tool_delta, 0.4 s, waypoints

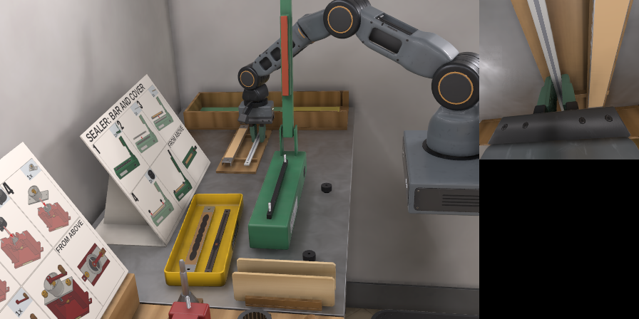R 4 685 1626, 1 100 -1, -98 1 20, 13. Base. Camera 1559, -3 42 91, 100 8 0

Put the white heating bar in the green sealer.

R497491430500500500487 B500500500
